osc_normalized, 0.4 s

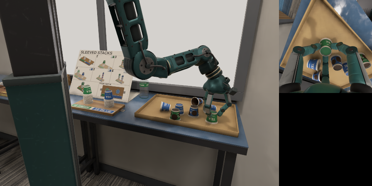R 484 10 47, 1 0 -100, -82 57 -1, 34, tips 0 -25 153, 22 13 153, -22 13 153. Base. Camera -27 -532 356, 31 90 -31, 94 -33 -1

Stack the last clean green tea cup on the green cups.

[-0.067, 0.052, 0.242, -0.010, 0.008, 0.041, 0.77, 0.000, 0.023, -0.017, -0.028, -0.014, -0.018, 0.029, -0.015, -0.019, 0.000, 0.000, 0.000]
